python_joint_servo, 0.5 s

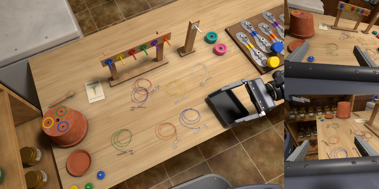R joints 16 23 -3 107 57 77 44, 435 -133 180, 9 97 -24, 100 -8 6, 110. L joints 75 -16 -7 145 77 76 43, 290 349 187, 95 -17 -25, -13 -98 17, 110. Torso joints 420. Camera 276 212 879, 40 -9 -91, -33 -94 -6
right.servo_j([0.279, 0.404, -0.047, 1.867, 1.001, 1.352, 0.770])
right.gripper.move(0.110)
left.servo_j([1.309, -0.283, -0.126, 2.523, 1.348, 1.320, 0.752])
left.gripper.move(0.110)
torso.move(0.420)

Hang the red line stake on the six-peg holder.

right.servo_j([0.278, 0.403, -0.046, 1.868, 1.001, 1.351, 0.771])
left.servo_j([1.228, -0.261, -0.010, 2.503, 1.382, 1.219, 0.794])
left.gripper.move(0.075)
